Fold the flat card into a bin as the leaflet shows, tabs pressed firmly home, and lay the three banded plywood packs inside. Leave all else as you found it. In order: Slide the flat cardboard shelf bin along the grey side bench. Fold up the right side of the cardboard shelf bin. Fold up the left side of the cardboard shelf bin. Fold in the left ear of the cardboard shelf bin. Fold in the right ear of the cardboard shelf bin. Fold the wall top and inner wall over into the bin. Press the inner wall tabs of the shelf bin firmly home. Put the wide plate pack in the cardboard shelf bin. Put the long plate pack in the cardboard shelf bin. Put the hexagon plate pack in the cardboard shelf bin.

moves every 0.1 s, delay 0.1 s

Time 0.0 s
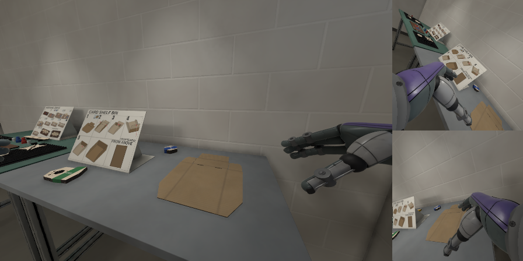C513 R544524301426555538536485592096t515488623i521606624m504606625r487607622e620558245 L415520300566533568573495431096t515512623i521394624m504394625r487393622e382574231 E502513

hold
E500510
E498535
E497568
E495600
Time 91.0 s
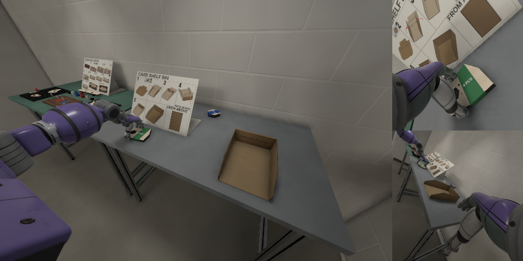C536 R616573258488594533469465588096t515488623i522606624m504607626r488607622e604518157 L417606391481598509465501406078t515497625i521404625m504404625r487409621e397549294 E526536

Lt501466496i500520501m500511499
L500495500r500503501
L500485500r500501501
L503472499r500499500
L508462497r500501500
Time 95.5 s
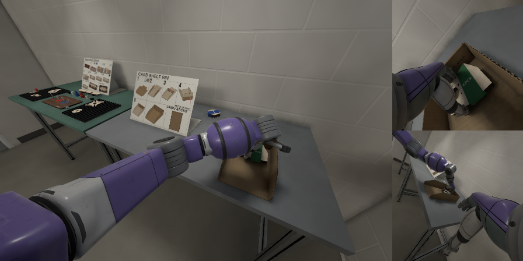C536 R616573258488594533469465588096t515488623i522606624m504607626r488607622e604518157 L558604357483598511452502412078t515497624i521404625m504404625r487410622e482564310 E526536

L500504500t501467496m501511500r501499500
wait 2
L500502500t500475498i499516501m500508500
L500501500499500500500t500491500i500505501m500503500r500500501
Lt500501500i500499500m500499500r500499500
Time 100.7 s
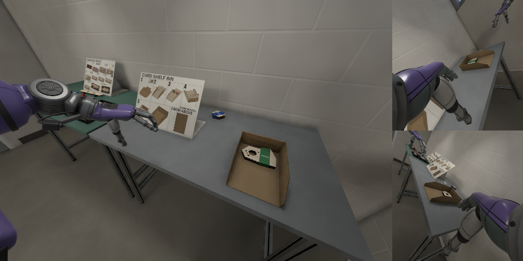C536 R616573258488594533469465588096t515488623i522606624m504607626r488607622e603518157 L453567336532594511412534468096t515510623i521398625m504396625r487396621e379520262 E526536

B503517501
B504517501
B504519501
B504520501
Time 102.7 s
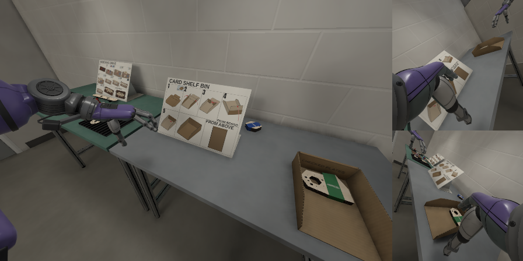C536 R615573258488594533469465588096t515488623i522606624m504607626r488607622e602518158 L453567336532594511411534468096t515510623i521398625m504396625r487396621e378520263 E526536

B507536502
B508536502
B508537502
B508537501
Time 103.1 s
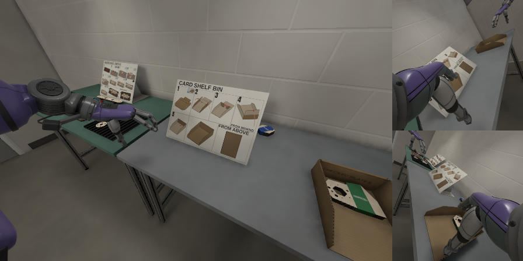C536 R616573258488594533469465588096t515488623i522606624m504607626r488607622e602518158 L453567336532594511412534468096t515510623i521398625m504396625r487396621e378520263 E526536

B508538501
B508539502
B508539502
B508539502
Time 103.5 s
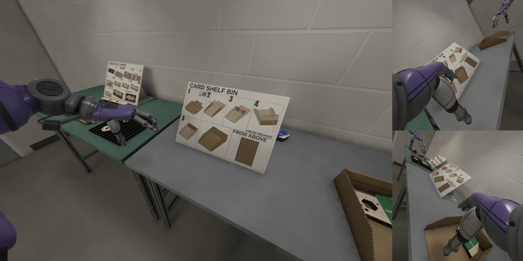C536 R616573258488594533469465588096t515488623i522606624m504607626r488607622e602518158 L453567336532594511412534468096t515510623i521398625m504396625r487396621e378520263 E526536

B508539502
B508541502
B508541502
B509542502
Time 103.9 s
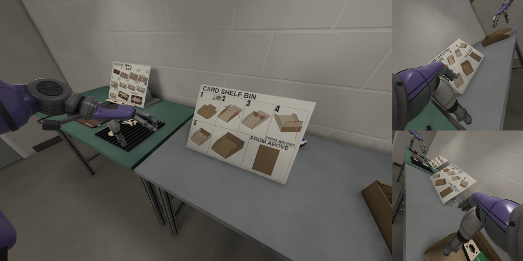C536 R616573258488594533469465588096t515488623i522606624m504607626r488607622e602518158 L453567336532594511412534468096t515510623i521398625m504396625r487396621e378520263 E526536

B509542502
B509541502
B509542502
B508541502
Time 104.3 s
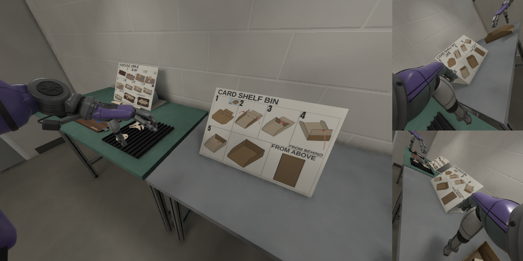C536 R616573258488594533469465588096t515488623i522606624m504607626r488607622e602518158 L453567336532594511412534468096t515510623i521398625m504396625r487396621e378520263 E526536

B508542502
B509543503
B509543502
B509542502
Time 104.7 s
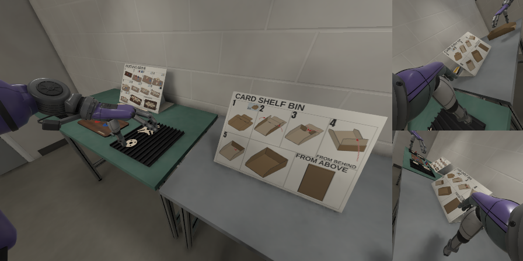C536 R616573258488594533469465588096t515488623i522606624m504607626r488607622e602518158 L453567336532594511412534468096t515510623i521398625m504396625r487396621e378520263 E526536

B509542502
B509542502
B508543502
B508543502
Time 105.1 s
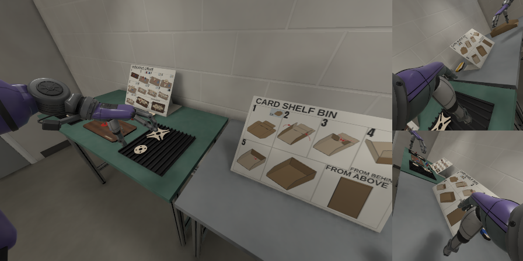C536 R616573258488594533469465588096t515488623i522606624m504607626r488607622e602518158 L453567336532594511412534468096t515510623i521398625m504396625r487396621e378520263 E526536

B509543502
B509542502
B509542502
B508541502
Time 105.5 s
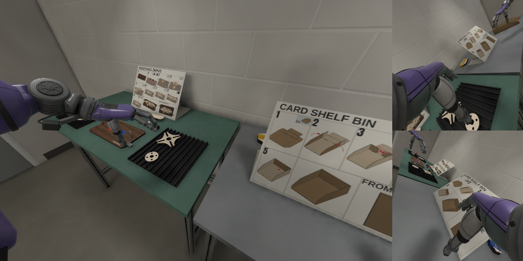C536 R616573258488594533469465588096t515488623i522606624m504607626r488607622e602518158 L453567336532594511412534468096t515510623i521398625m504396625r487396621e378520263 E526536

B508541502
B509541502
B509540502
B508539502
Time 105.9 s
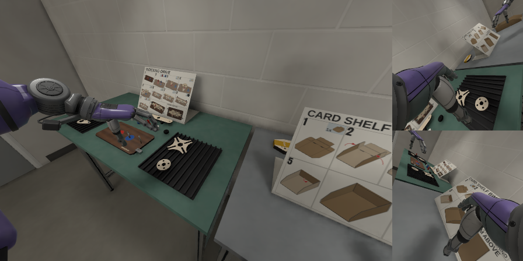C536 R616573258488594533469465588096t515488623i522606624m504607626r488607622e603518158 L453567336532594511412534468096t515510623i521398625m504396625r487396621e378520263 E526536

B508539502
B508538502
B508539502
B508538502
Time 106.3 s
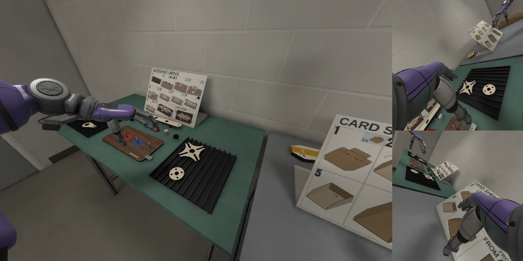C536 R616573258488594533469465588096t515488623i522606624m504607626r488607622e602518158 L453567336532594511412534468096t515510623i521398625m504396625r487396621e378520263 E526536

B508538502
B507537502
B507536502
B507535502
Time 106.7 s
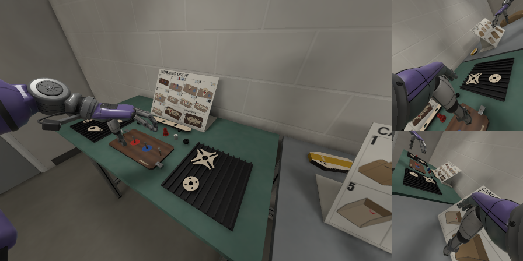C536 R616573258488594533469465588096t515488623i522606624m504607626r488607622e602518158 L453567336532594511412534468096t515510623i521398625m504396625r487396621e378520263 E526536

B507534502
B507534501
B507533501
B507532502
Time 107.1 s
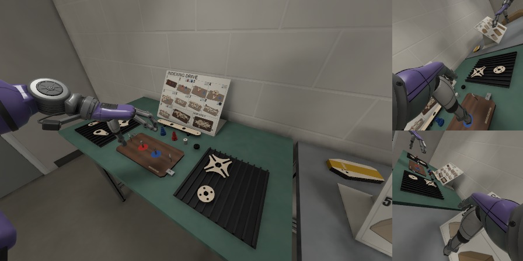C536 R616573258488594533469465588096t515488623i522606624m504607626r488607622e603518158 L453567336532594511412534468096t515510623i521398625m504396625r487396621e378520263 E526536

B507532502
B507531502
B506530501
B506528501
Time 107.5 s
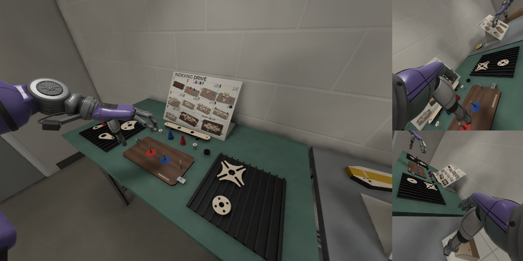C536 R616573258488594533469465588096t515488623i522606624m504607626r488607622e603518158 L453567336532594511412534468096t515510623i521398625m504396625r487396621e379520263 E526536

B506528501
B505527502
B505526501
B505525501
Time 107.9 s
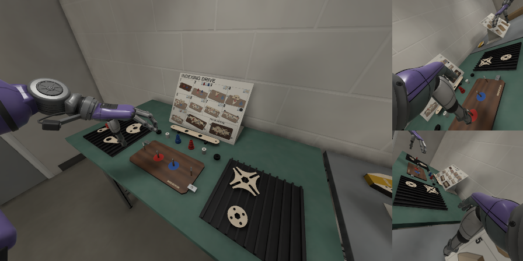C536 R616573258488594533469465588096t515488623i522606624m504607626r488607622e603518157 L453567336532594511412534468096t515510623i521398625m504396625r487396621e379520262 E526536

B505524501
B505523501
B505522501
B504521501
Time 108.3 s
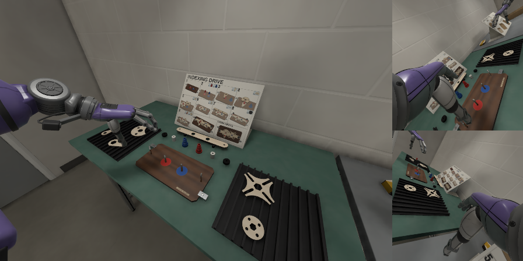C536 R616573258488594533469465588096t515488623i522606624m504607626r488607622e603518157 L453567336532594511412534468096t515510623i521398625m504396625r487396621e379520262 E526536

B504520501
B504519501
B504517501
B503516501
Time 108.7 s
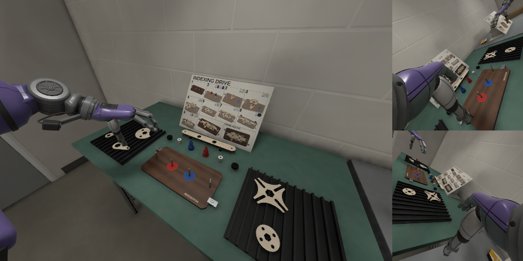C536 R616573258488594533469465588096t515488623i522606624m504607626r488607622e603518157 L453567336532594511412534468096t515510623i521398625m504396625r487396621e379520262 E526536

B503515501
B503514501
B503513501
B502511500
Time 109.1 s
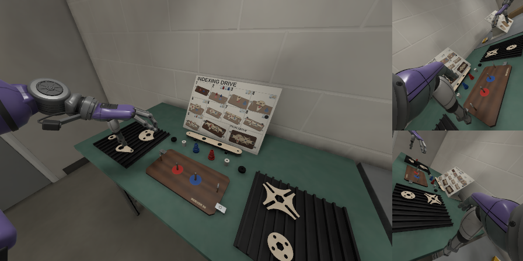C536 R616573258488594533469465588096t515488623i522606624m504607626r488607622e603518157 L453567336532594511412534468096t515510623i521398625m504396625r487396621e379520262 E526536

B502510500
B502509500
B502508501
B501507501
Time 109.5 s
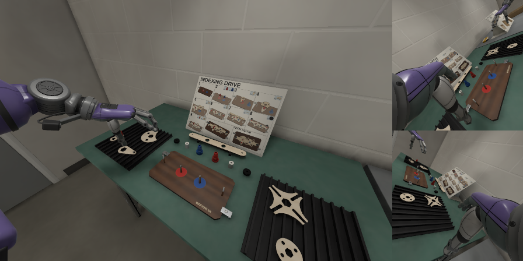C536 R616573258488594533469465588096t515488623i522606624m504607626r488607622e604518157 L453567336532594511412534468096t515510623i521398625m504396625r487396621e379520262 E526536

B501505500
B501504500
B501503500
hold
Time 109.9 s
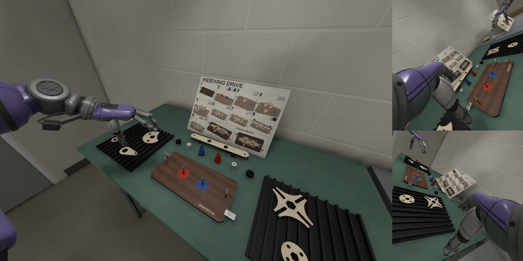C536 R616573258488594533469465588096t515488623i522606624m504607626r488607622e604518157 L453567336532594511412534468096t515510623i521398625m504396625r487396621e380520262 E526536

hold
hold
hold
E488502
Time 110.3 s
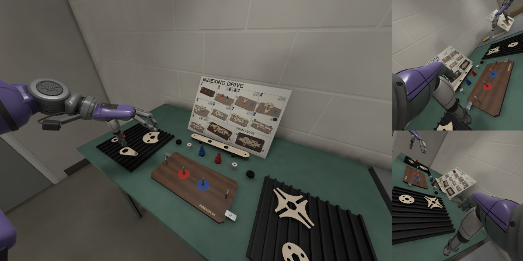C536 R616573258488594533469465588096t515488623i522606624m504607626r488607622e604518157 L453567336532594511412534468096t515510623i521398625m504396625r487396621e380520262 E526536

E463506
E429512
E396517
E372521
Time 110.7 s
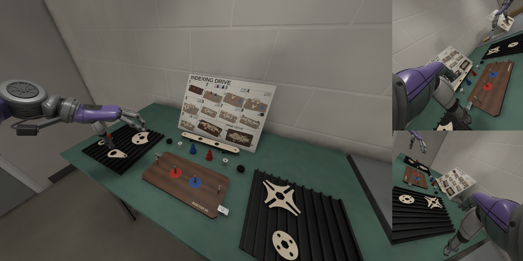C537 R609573278483594530454465581096t515488623i522606624m504607626r488607622e615517176 L435566326530594517419534453096t515510623i521398625m504396625r487396621e376519240 E516538

E359523
E361523
E376521
E403516
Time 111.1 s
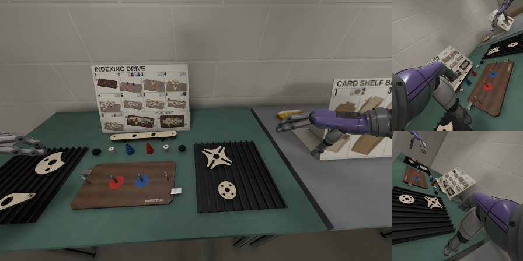C543 R563570330469594515416465542096t515488623i522606624m504607626r488607622e625515250 L392564274515594531458534416096t515510623i521398625m504396625r487396621e390517170 E482543

E438510
hold
hold
hold
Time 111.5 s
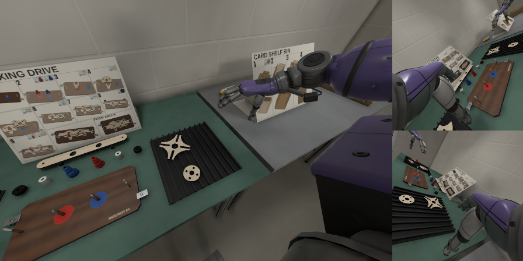C545 R533570344466594506408465518096t515488623i522606624m504607626r488607622e615514283 L384563243506594534483534408096t515510623i521398625m504396625r487396621e411517143 E466546

hold
hold
hold
R493504520500505497500e495510515
R485508540500510494500e487518532
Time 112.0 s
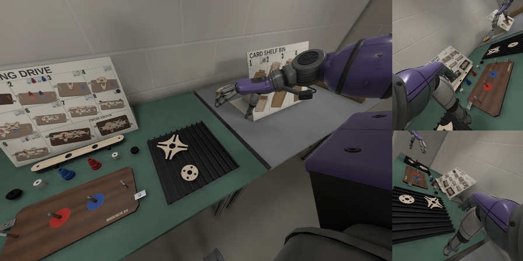C545 R532570347468594507408467519096t515488623i522606624m504607626r488607622e614516286 L384563242506594534483534408096t515510623i521398625m504396625r487396621e411517142 E466546

R481511550500512492500
R481511550501512492500
R481510550501512492500
R481509550501513492500
